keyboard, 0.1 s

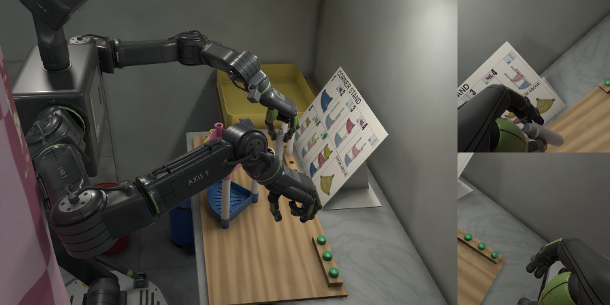R 144 664 702, 1 100 0, 99 -1 12, 35, tips 15 22 124, 23 72 125, 6 72 125, -10 40 66, -21 39 60. L 156 705 1052, 0 100 0, -100 0 -2, 15, tips 15 -32 125, 24 -62 126, 6 -62 125, -10 -43 57, -22 -42 52. Base. Camera 957, 1 59 81, 100 -2 0

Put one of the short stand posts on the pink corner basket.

R> x1 L> a14 r12 s14 e2 x15
